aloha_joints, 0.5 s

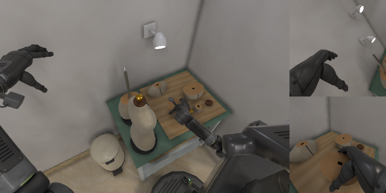R joints 3 13 -8 123 -34 -98 101, 418 -343 810, 53 -7 -85, -5 -100 5, 96, tips 7 -18 120, 25 101 123, 2 100 125, -16 98 122, -29 113 96. L joints 100 22 -30 50 87 -77 -29, 644 144 1316, 33 -47 -82, -47 67 -57, 96, tips 15 12 123, 21 -106 124, 4 -106 125, -13 -107 122, -28 -104 102. Torso joints 269. Base. Camera 164 170 1640, 44 -41 -80, -72 -70 -3
[1.746, 0.386, -0.522, 0.879, 1.519, -1.351, -0.503, 1.00, 0.015, 0.012, 0.123, 0.021, -0.106, 0.124, 0.004, -0.106, 0.125, -0.013, -0.107, 0.122, -0.028, -0.104, 0.102, 0.050, 0.220, -0.132, 2.152, -0.586, -1.717, 1.767, 1.00, 0.007, -0.018, 0.120, 0.025, 0.101, 0.123, 0.002, 0.100, 0.125, -0.016, 0.098, 0.122, -0.029, 0.113, 0.096, 0.269, 0.000, 0.000, 0.000]

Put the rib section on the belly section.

[1.745, 0.387, -0.521, 0.879, 1.519, -1.351, -0.503, 1.00, 0.015, 0.012, 0.123, 0.021, -0.106, 0.124, 0.004, -0.106, 0.125, -0.013, -0.107, 0.122, -0.028, -0.104, 0.102, 0.178, 0.425, 0.075, 2.271, -0.106, -1.733, 1.418, 0.92, 0.005, 0.017, 0.126, 0.024, 0.088, 0.125, 0.002, 0.088, 0.124, -0.015, 0.083, 0.122, -0.028, 0.114, 0.096, 0.269, 0.000, 0.000, 0.000]
